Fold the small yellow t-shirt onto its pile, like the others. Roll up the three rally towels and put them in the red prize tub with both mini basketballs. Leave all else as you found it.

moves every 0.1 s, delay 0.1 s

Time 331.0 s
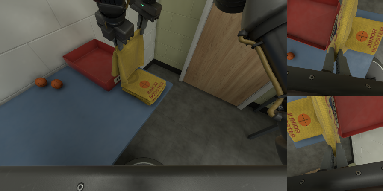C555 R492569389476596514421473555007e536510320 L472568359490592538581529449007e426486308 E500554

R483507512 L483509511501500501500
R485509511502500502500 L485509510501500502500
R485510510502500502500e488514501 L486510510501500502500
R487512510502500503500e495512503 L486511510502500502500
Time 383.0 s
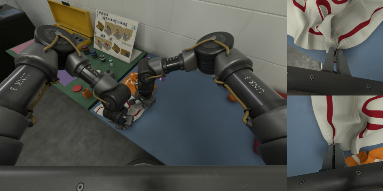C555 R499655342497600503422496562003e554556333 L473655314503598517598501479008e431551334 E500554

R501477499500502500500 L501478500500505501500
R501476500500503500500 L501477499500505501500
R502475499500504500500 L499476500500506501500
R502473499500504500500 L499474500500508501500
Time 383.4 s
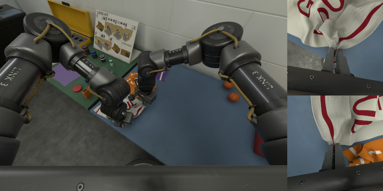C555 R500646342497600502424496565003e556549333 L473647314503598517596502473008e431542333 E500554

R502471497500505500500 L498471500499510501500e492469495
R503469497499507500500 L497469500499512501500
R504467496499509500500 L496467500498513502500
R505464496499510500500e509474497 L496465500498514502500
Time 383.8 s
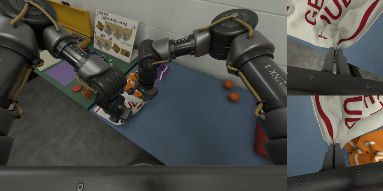C555 R501634341497600502430496571003e559540333 L472634314504599516591503459008e427529331 E500554

R505465495500510500500e505465494 L495465500498515501500
R505464495500511500500e506464493 L495464501498516501500
R505464495500511500500e507469493 L494464501498516501500
R504464495499511500500e508473493 L495464502498516501500
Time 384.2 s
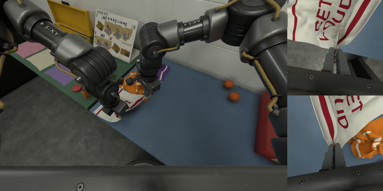C555 R503619339497600502441496580003e562527330 L470620315505599512580503441008e418516326 E500554

R505467495499511500500e505468490 L495466502498515501500
R505468495499510500500e505468489 L496467502499515501500
R504469494499510500500e506473490 L495469502499515501500
R503469493499510500500 L495469503499514501500
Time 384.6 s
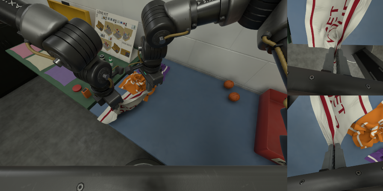C555 R505606337497600502453497588003e564515326 L468606315506599509566503425008e410506319 E500554

R503470493500510500500 L495470504499514501500
R502470493500509500500e504476488 L495470504499514501500
R501470491500510500500e503471484 L494471504499514501500
R501470490499510500500e502472484 L494471503499513500500
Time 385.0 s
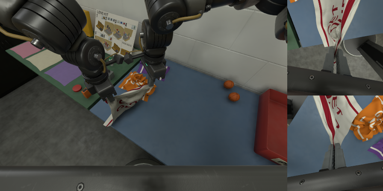C555 R505594334497600502465497594003e566505321 L466594317506600506550502413008e404500313 E500554

R501471488499510500500 L494471503500514500500
R500472488499510500500 L494471504500514500500
R500473488500510500500 L493472505499514501500
R499472488500510500500e502478484 L492472505499514501500e491486483
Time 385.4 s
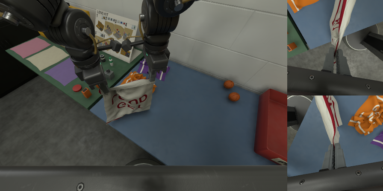C554 R506582330497600502479497598003e567498317 L463582319508600505532502405008e398494307 E500554

R498472486499510500500e501474480 L492473505500514501500e492486483
R498472485499510500500e501476481 L492473505500514500500e493487484
R498473484500510500500e502482485 L492473505500514500500
R499475486500510500500e502486487 L492475505500513500500
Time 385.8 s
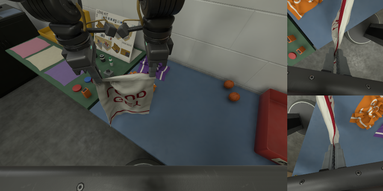C554 R505571325497600502493498600003e568488310 L460571321508600503513502401008e395489300 E500554

R500485492e501491492 L495485504500508501500
R500494497 L498494502
hold
hold
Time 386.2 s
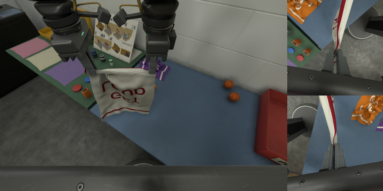C554 R505566321497600502500498600003e568486308 L459566322507600502503502400008e394488298 E500554

L500500500500500500500
L500500499
hold
R501500500
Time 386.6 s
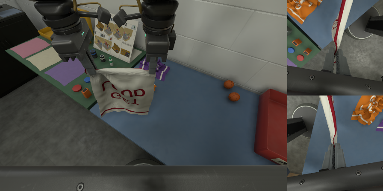C555 R505566321497600502500498600003e568486307 L459566322507600502503502400008e394488298 E500554

L501500500
hold
hold
hold
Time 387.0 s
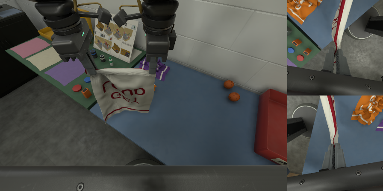C555 R505566322497600502500498600003e568486307 L459566322507600502503502400008e395488298 E500554

hold
hold
hold
hold
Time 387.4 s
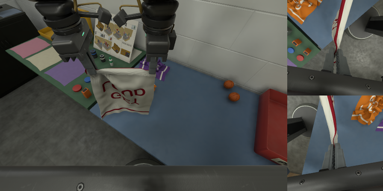C555 R505566322497600502500498600003e568486307 L459566322507600502504502400008e395488298 E500554

hold
hold
hold
hold
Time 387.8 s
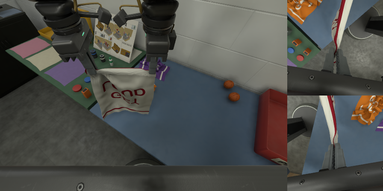C555 R505566322497600502500498600003e568486307 L459566322507600502504502400008e395488298 E500554

hold
hold
hold
hold
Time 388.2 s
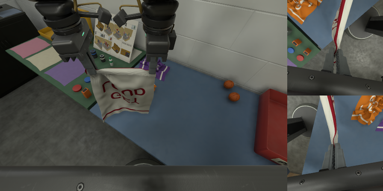C555 R505566322497600502500498600003e568486307 L459566322507600502504502400008e395488298 E500554

hold
hold
hold
hold
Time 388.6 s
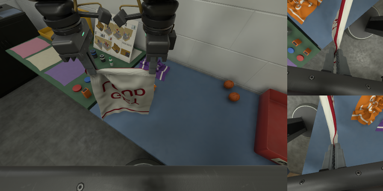C555 R505566322497600502500498600003e568486307 L459566322507600502504502400008e395488298 E500554

hold
hold
hold
hold
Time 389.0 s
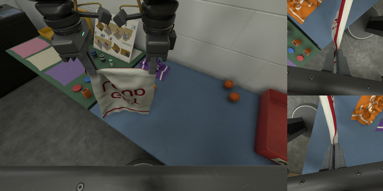C555 R505566322497600502500498600003e568486307 L459566322507600502504502400008e395488298 E500554

hold
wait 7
B500500498
B500500489
R501499500 B500500475
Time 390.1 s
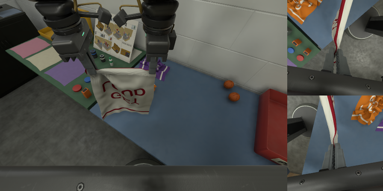C555 R505566322497600502500498600003e569486307 L459566322507600502504502400008e395488299 E500554

R502499500500501500500 B500500460
B500500448
R503500500 L503500500 B500500439
R502500500 B500500430
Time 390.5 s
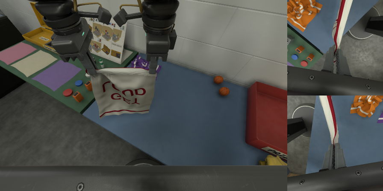C555 R505566322497600502501498600003e570486306 L459566322508600502504502400008e397488300 E500554

B500500425
B500500422
R501500499 L501499500500501500500 B500500422
L501499500 B500500426
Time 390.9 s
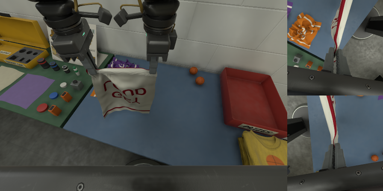C555 R505566322497600502501498600003e571486305 L459566322507600502503502400008e397488301 E500554

B500500430
B500500438
L499500499 B500500450
B500500462
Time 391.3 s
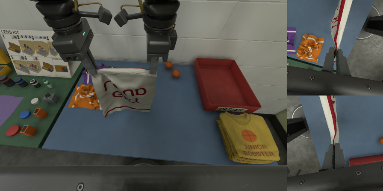C555 R505566321497600502501498600003e570486306 L459566322507600502503501400008e396488300 E500554

R498500500 L498500499 B500500475
B500500488
R498500500 L498500499500499500500
hold
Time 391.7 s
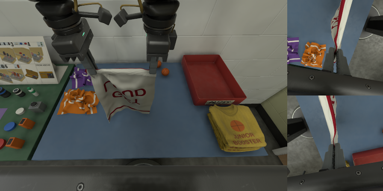C555 R505566322497600502501498600003e568486307 L459566322507600502503501400008e394488298 E500554

hold
hold
hold
hold
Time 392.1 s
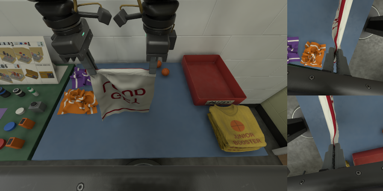C555 R505566322497600502501498600003e568486308 L459566322507600502504501400008e395488298 E500554

hold
hold
hold
hold
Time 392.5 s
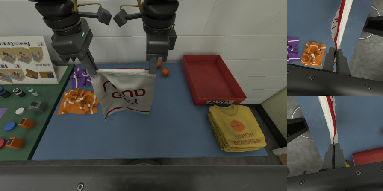C555 R505566322497600502501498600003e568486307 L459566322507600502504501400008e395488298 E500554

hold
hold
hold
hold
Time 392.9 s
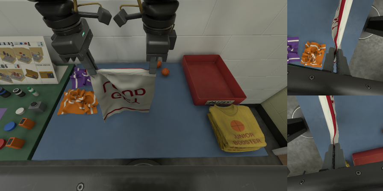C555 R505566322497600502501498600003e568486307 L459566322507600502504501400008e395488298 E500554

hold
hold
hold
hold
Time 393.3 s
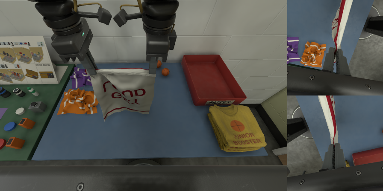C555 R505566322497600502501498600003e568486307 L459566322507600502504501400008e395488298 E500554

hold
hold
hold
hold
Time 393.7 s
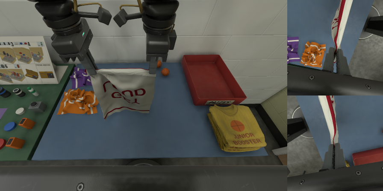C555 R505566322497600502501498600003e568486307 L459566322507600502504501400008e395488298 E500554

hold
hold
hold
hold
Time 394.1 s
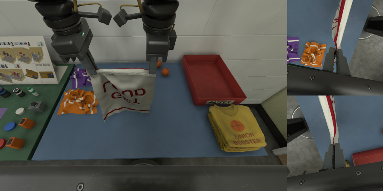C555 R505566322497600502501498600003e568486307 L459566322507600502504501400008e395488298 E500554

hold
hold
hold
hold
hold
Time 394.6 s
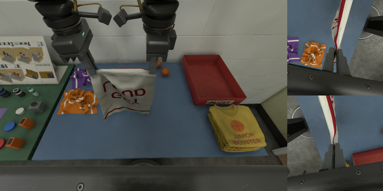C555 R505566322497600502501498600003e568486307 L459566322507600502504501400008e395488298 E500554

hold
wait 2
R500505495500499500500 L500505493500500501500
R500511490 L499511488501501502500
R500515489501498499500 L499514487502501503500
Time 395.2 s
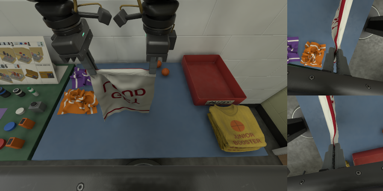C555 R505567320497600502500498600003e568487308 L459567320507600502504502400008e395488298 E500554

R500515493502498499500 L499514492502501502500
R499515496 L499514495502501502500
R499515499502499500500 L499515499
R500516505502500500500 L500516505502500501500
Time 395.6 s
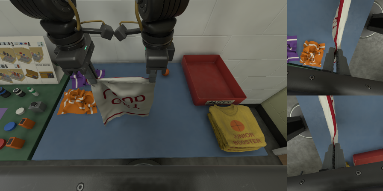C554 R505573318498600504498496600003e567490311 L458573317504600505502505400008e396489301 E500554

R500516511503500500500 L500517511503500500500
R500517518504500500500 L500517518504500500500
R500517522504500500500 L499517522504500500500
R500519524505500500500 L499519524504500500500
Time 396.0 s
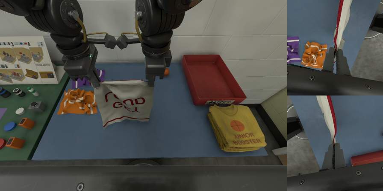C554 R504580323498600509498491600003e565494314 L458580322503600509502509400008e397494305 E500554

R500521525505500500500 L499521524505500500500e506511512
R499523525505500500500 L499523525505500501500
R499524526505500500500e494514510 L499524526506500501500
R500526527506500500500e494515510 L499525527506500500500
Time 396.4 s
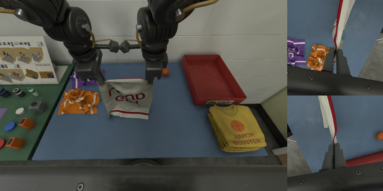C555 R504588333498599515498485599003e563500318 L458588332503599515502515401008e400499311 E500554

R500526528506500500500e495517510 L499526527506500500500
R499526527505500500500e496519511 L499526527505499500500
R499526527505500501500e495519510 L499526527505499500500
R500525526506500501500e496519510 L499524526506500500500
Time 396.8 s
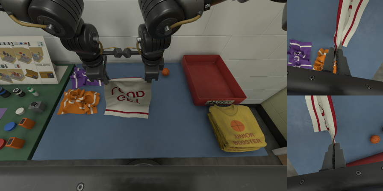C555 R504599344498598522497478598003e561507322 L458599343503598522503522402008e402507317 E500554

R500524525506500500500e494519509 L500524525506500500500
R500524525506501500500e494519509 L500524525506500500500
R499525525505501500500 L499525526505500500500
R499525525505500500500 L498525526505500500500
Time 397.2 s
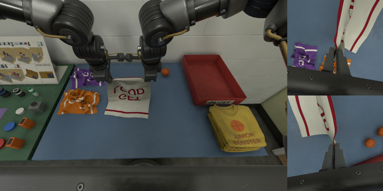C554 R504609354498596529498471596003e558515326 L458609353503596529503529404008e403516322 E500554

R499525525505500500500 L499525525505500500500
R500524525506500500500 L499524524506500500500
R500524525506500501500 L500524524506500500500
R500523524506500501500 L500523524506500500500
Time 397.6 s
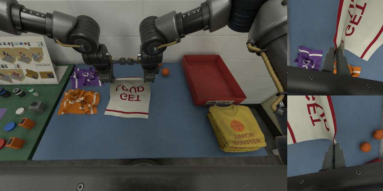C555 R504619364498593536498464593003e556524329 L457619363503593536503535407008e405525325 E500554

R500523524505500500500 L500523524505500500500
R499523524505500500500 L499522524505500500500
R499522524505500500500e492518503 L499521524505500500500
R499521524506500500500 L499521524506500500500
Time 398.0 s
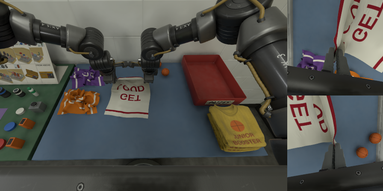C555 R503629374497591542498458591003e554533331 L457628373502591542503542409008e406533328 E500554

R500520524506500500500 L500522523506500500500
R500521523506500500500 L500521523506500500500
R500521523506500501500e500529504 L500520524506500500500
R499520523506500501500e500529503 L499519524506500500500
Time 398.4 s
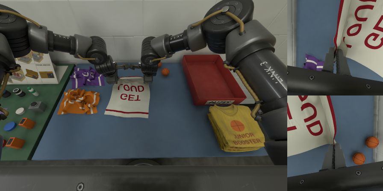C555 R503637384498587548498452587003e552542332 L457637383502587549503549413008e409542330 E500554

R500518522505500500500e498527502 L499519522505500500500
R499516521505500500500e496524501 L499516521505500500500
R499514519505500500500e500523500 L499513519505500500500e501522502
R500511518505500500500 L500511518505500500500e500521501
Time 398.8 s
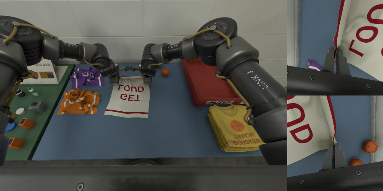C555 R503644393497584554499446584003e551552333 L457644392502584554503554416007e410549331 E500554

R500509517504500500500 L500509517504500500500
R499508516504500500500 L500508516504500500500
R499506515504500500500 L499507515504500500500
R500506513504500500500e500515499 L499506513503500500500
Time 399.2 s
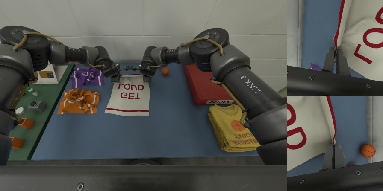C555 R503647399497581559498441581003e549557332 L457647398502581559503559419007e412554331 E500554

R500503513e501514499 L500503512503500500500
R501502508502500501500e503507499 L500502507
Re500501500
hold
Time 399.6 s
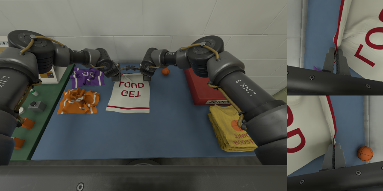C555 R503650404497579562499438579003e549561332 L456650402502579561503561421007e413557331 E500554

hold
hold
hold
hold
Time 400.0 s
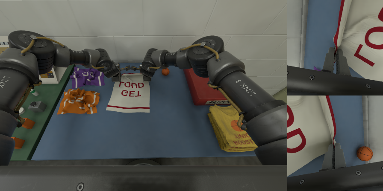C555 R503649404497579562499438579003e549560332 L456649403502579561503561421007e413556332 E500554

L501500501
hold
hold
R500500500
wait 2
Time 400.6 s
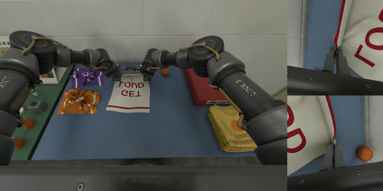C555 R503649404497579562499438579003e549561332 L457649403502579561503561421007e413556332 E500554

R500501497503500500500 L500501497503500500500
R500503494506500500500 L500502494506500500500
R500504493507500500500 L500503493508500500500
R500503493507500500500 L501502493508500500500e491509497
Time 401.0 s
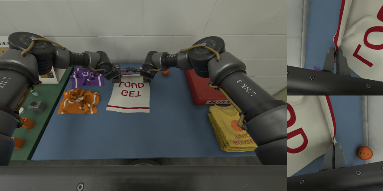C555 R503650402497575567499433575003e551561332 L457650401502575566503566425007e412557331 E500554

R500503493506500500500 L501503493507499500500e491511497
R500503493506500500500 L500504493505499500500e491514496
R501503494505500500500 L500504494505500500500e493510497
R501504494505500500500 L500504494504500500500
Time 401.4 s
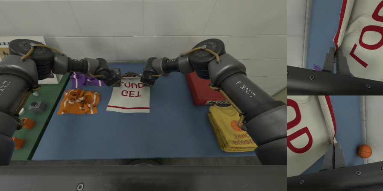C555 R503652399497569572499428569003e552563332 L457652399502569572503572431007e408562330 E500554

R500504494504500500500 L500503494504500500500
R500504494504500500500e505510499 L500504494504500500500
R500504495503500500500e508512499 L500505494
R501505495502500500500e507511499 L500505495503500500500
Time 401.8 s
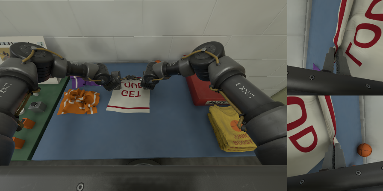C555 R503653397497565576499424565003e554567332 L457653396501565576503576435007e407564329 E500554

hold
hold
hold
hold
hold
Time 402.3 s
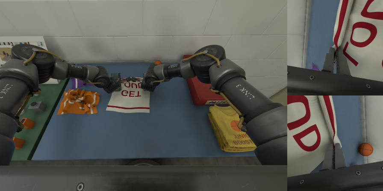C555 R503654396497565576499424565003e554568332 L457654396502564577503577436007e407565329 E500554

R500500500501500500506 L500499500500500501505
R500499500
R500499499500500500500 L500499500500500500500
L500500500500500500497
R500500500
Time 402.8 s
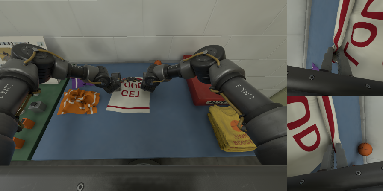C555 R503654396497564577499423564008e554567332 L457654396501564577503577436013e407565329 E500554

L501500500500500500497
L500500500500500500497
hold
R500500499500500500510 L500499499500500500510
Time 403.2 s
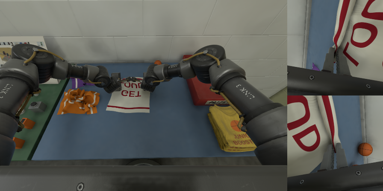C555 R503654396497564577499423564008e554568332 L457654396501564577503577436007e408565329 E500554

R500499499
hold
hold
hold
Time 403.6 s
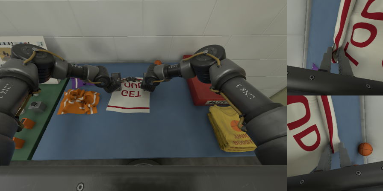C555 R503654396497564577499423564018e555567332 L457654396501564577503577436017e407565329 E500554

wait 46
R500499500 L500499499
R500497497 L500497497
R500493492 L500493492
R501491488 L500491489
R501490487 L501490487
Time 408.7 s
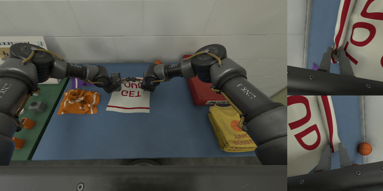C555 R503652394497564576499423564018e556566332 L457652393501564577503577436017e406563329 E500554

R501489488499500500500 L501489488498500500500
R500487490496500500500 L500487489496500500500
R500488493495500500500 L499488492495500500500
R500494496
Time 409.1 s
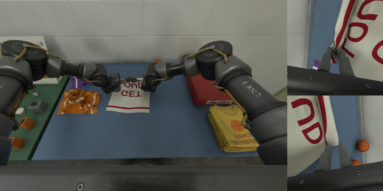C555 R503647390496567574499425567018e558563333 L457647389501567575503575433017e403560329 E500554

R500499498
hold
hold
hold
